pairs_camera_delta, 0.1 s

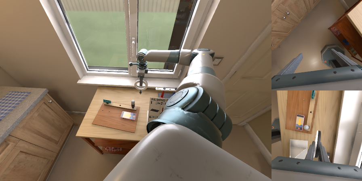R 47 -60 860, 0 68 73, 15 -72 68, 17. L -528 480 391, 0 69 73, 63 -57 53, 128. Base. Head -51 47. Camera 1673, 0 -68 -73

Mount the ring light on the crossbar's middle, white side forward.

R: position x=+66 y=-25 z=-2 rotation rx=-0.1 ry=-0.7 rz=-0.7 grip=-16 | L: position x=+0 y=+0 z=+0 | base forward=+0 left=+0 turn_left=+0.0 | head pan=+0.1 tilt=+0.0
